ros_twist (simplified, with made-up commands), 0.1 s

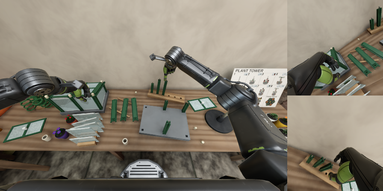R 630 -149 239, -1 0 -100, 97 -24 -1, 25, tips 15 19 124, 15 74 126, 7 44 74, -10 40 66, -22 39 60. L 421 302 264, 0 0 -100, -100 0 0, 12, tips 15 -33 124, 24 -61 125, 6 -60 125, -10 -40 66, -21 -39 59. Base. Head 0 49. Camera 101 1 647, 66 0 -75, 0 -100 0

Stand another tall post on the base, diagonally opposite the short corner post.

right_twist: {linear: {x: 0.101, y: 0.094, z: -0.074}, angular: {x: 0.07, y: -0.02, z: -0.08}}
right_gripper: {position: 0.025}
right_thumb: {thumb_x: 0.000, thumb_y: 0.000, thumb_z: 0.000}
right_index: {index_x: 0.000, index_y: 0.000, index_z: 0.000}
right_middle: {middle_x: 0.000, middle_y: 0.000, middle_z: 0.000}
right_ring: {ring_x: 0.000, ring_y: 0.000, ring_z: 0.000}
right_little: {little_x: 0.000, little_y: 0.000, little_z: 0.000}
left_twist: {linear: {x: 0.000, y: 0.000, z: 0.000}, angular: {x: 0.00, y: 0.00, z: 0.00}}
left_gripper: {position: 0.012}
left_thumb: {thumb_x: 0.000, thumb_y: 0.000, thumb_z: 0.000}
left_index: {index_x: 0.000, index_y: 0.000, index_z: 0.000}
left_middle: {middle_x: 0.000, middle_y: 0.000, middle_z: 0.000}
left_ring: {ring_x: 0.000, ring_y: 0.000, ring_z: 0.000}
left_little: {little_x: 0.000, little_y: 0.000, little_z: 0.000}
cmd_vel: {linear: {x: 0.000, y: 0.000}, angular: {z: 0.00}}
head: {pan: 0.00, tilt: 0.00}
